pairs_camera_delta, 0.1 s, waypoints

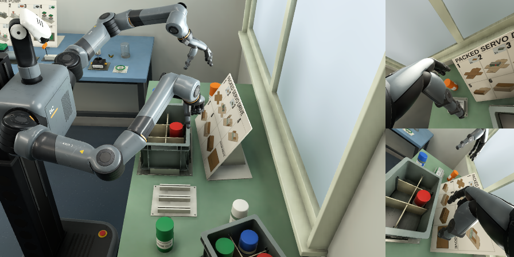R -4 -40 1356, 0 81 59, 29 -56 77, 48, tips 17 2 124, 28 90 125, 6 44 75, -13 40 66. L 24 -283 1550, -5 79 62, -90 23 -37, 96, tips 17 13 122, 29 -106 123, 6 -107 125, -18 -107 121. Base. Camera 1894, 4 -79 -61

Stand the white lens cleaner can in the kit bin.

R: position x=+35 y=+53 z=-42 rotation rx=-1.5 ry=+9.0 rz=+5.5 thumb thumb_x=+0 thumb_y=+0 thumb_z=+0 index index_x=+0 index_y=+0 index_z=+0 middle middle_x=+0 middle_y=+0 middle_z=+0 ring ring_x=+0 ring_y=+0 ring_z=+0 | L: position x=+0 y=+0 z=+0 | base forward=+0 left=+0 turn_left=+0.0
